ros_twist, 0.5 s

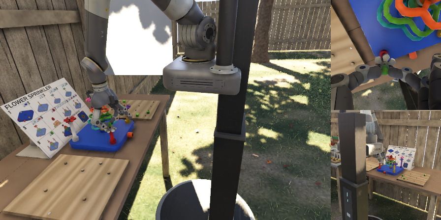R 422 179 120, -2 -5 -100, -26 -97 5, 11, tips 0 -20 157, 30 106 171, 0 14 159, -30 100 174. Base. Camera -104 833 559, 32 -84 -43, -94 -33 -5

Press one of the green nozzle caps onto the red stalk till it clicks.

twist: {linear: {x: -0.001, y: 0.000, z: -0.025}, angular: {x: 0.00, y: 0.00, z: 0.00}}
gripper: {position: 0.000}
thumb: {thumb_x: 0.000, thumb_y: 0.000, thumb_z: 0.000}
index: {index_x: 0.000, index_y: 0.000, index_z: 0.000}
middle: {middle_x: 0.000, middle_y: 0.000, middle_z: 0.000}
ring: {ring_x: 0.000, ring_y: 0.000, ring_z: 0.000}
cmd_vel: {linear: {x: 0.000, y: 0.000}, angular: {z: 0.000}}
